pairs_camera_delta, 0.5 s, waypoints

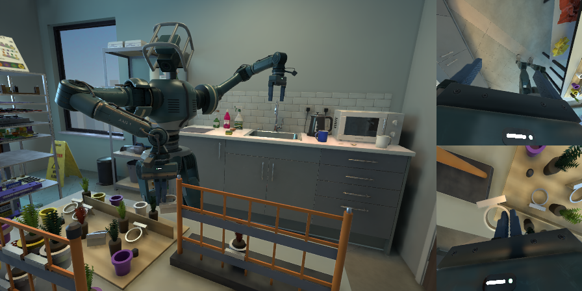R -188 180 712, 4 100 2, -99 4 -12, 6. L 317 -254 1171, -3 98 22, -70 14 -70, 110. Base. Camera 482, 3 -98 -22

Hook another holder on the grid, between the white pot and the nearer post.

R: position x=+100 y=+50 z=-33 rotation rx=-6.4 ry=+25.7 rz=+9.1 grip=-6 | L: position x=+0 y=+1 z=+0 rotation rx=+0.0 ry=+0.0 rz=+0.1 | base forward=+0 left=+0 turn_left=+0.0
